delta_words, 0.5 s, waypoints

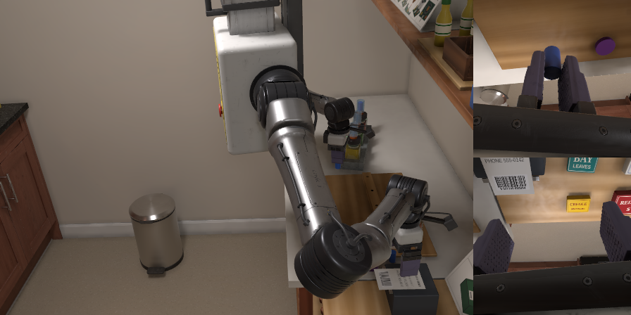R 315 795 895, 0 100 0, 8 0 -100, 94. L 271 846 1454, 0 100 0, -37 -1 -93, 18. Base. Camera 1861, -4 49 87, 100 8 0

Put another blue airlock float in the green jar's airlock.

R right 0 tipaway 0 L right 74 up 60 away 187 ccw 2 close 3 B500500500
